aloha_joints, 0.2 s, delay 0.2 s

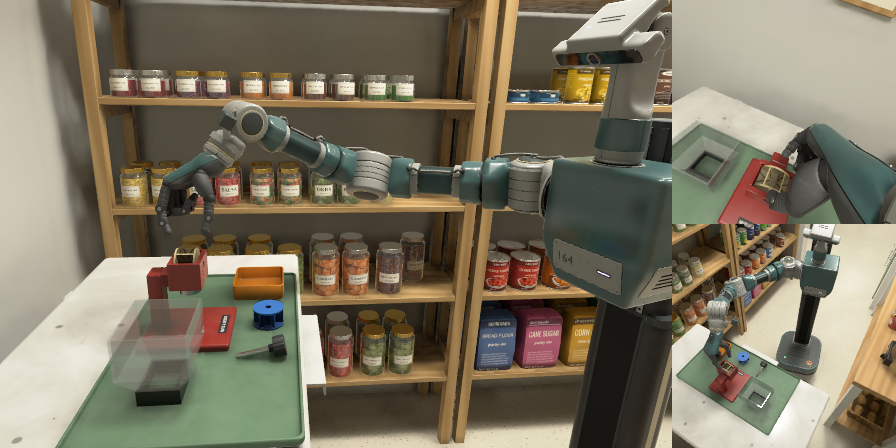R joints 85 45 -56 65 69 -75 37, 723 -295 215, 8 33 -94, 96 -27 -1, 31, tips 14 15 124, 15 79 125, 6 43 74, -10 41 66, -21 39 59. Torso joints 626. Base. Camera 776 532 470, -36 -88 -30, -93 38 2
[1.482, 0.790, -0.979, 1.127, 1.200, -1.301, 0.639, 0.33, 0.014, 0.015, 0.124, 0.015, 0.079, 0.125, 0.006, 0.043, 0.074, -0.010, 0.041, 0.066, -0.021, 0.039, 0.059, 0.626, 0.000, 0.000, 0.000]

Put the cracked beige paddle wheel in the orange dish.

[1.440, 0.804, -0.977, 1.159, 1.188, -1.262, 0.652, 0.33, 0.014, 0.014, 0.124, 0.015, 0.078, 0.125, 0.006, 0.044, 0.074, -0.010, 0.041, 0.065, -0.021, 0.039, 0.059, 0.626, 0.000, 0.000, 0.000]
